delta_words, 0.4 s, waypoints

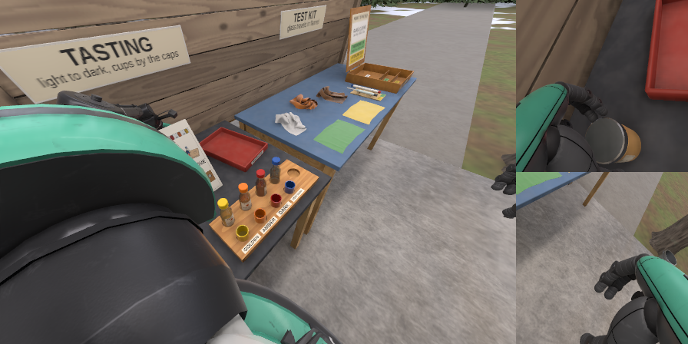R 450 271 180, 0 100 0, 60 0 80, 50, tips 15 14 124, 24 79 125, 6 79 126, -10 40 66, -21 39 59. L -410 505 667, 10 98 -15, 9 -16 -98, 66, tips 15 -6 124, 24 -87 125, 6 -87 125, -10 -40 66, -21 -39 60. Base. Head 45 45. Camera 583, -2 73 69, 100 3 0

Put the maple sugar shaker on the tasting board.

R right 0 close 1t500500500i500501500m500500500r500500500l500500499 L down 3 tipaway 0 close 8t500495500i500505500m500505500r500500500l500500500 B500500500
